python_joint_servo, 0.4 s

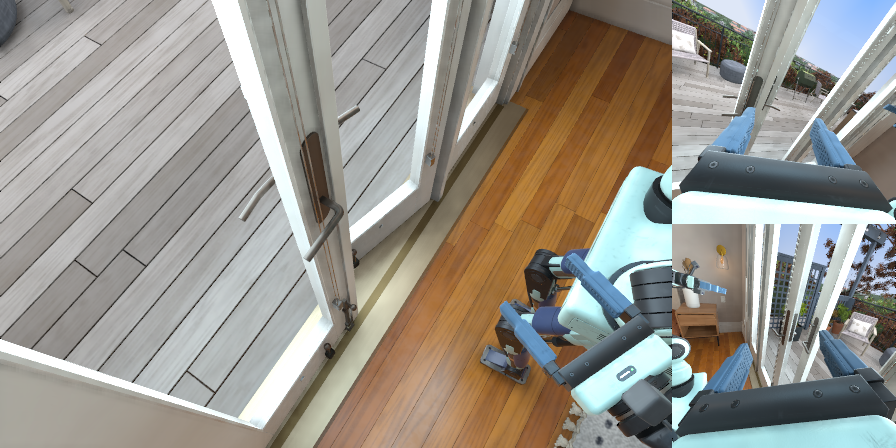R joints 1 -30 -25 114 59 87 58, 219 -226 1270, 44 89 -7, 85 -39 35, 94. L joints 31 -39 -37 123 60 86 84, 142 362 1225, 90 -43 -9, -40 -88 25, 78. Torso joints 304. Camera 206 609 1738, 31 -34 -89, -83 -56 -7
right.servo_j([0.017, -0.515, -0.443, 1.982, 1.028, 1.523, 1.019])
right.gripper.move(0.094)
left.servo_j([0.544, -0.684, -0.647, 2.144, 1.053, 1.504, 1.470])
left.gripper.move(0.078)
torso.move(0.304)

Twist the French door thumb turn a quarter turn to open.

left.servo_j([0.468, -0.649, -0.407, 2.267, 1.138, 1.205, 1.088])
left.gripper.move(0.059)
